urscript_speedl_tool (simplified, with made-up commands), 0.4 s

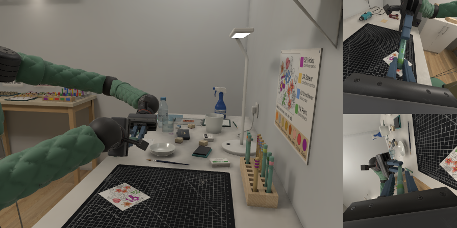R -136 273 835, 15 35 92, -6 94 -34, 28. L -124 299 904, -15 43 -89, -99 0 16, 15. Base. Camera 457, 0 22 97, 100 0 0

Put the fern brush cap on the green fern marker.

right: speedl(in_tool([-0.001, 0.000, -0.072, 0.00, 0.00, 0.00]), a=5)
right: rq_move(189)
left: speedl(in_tool([-0.033, -0.003, -0.035, 0.00, 0.00, 0.00]), a=5)
left: rq_move(254)
set_base([0.000, 0.000, 0.000])
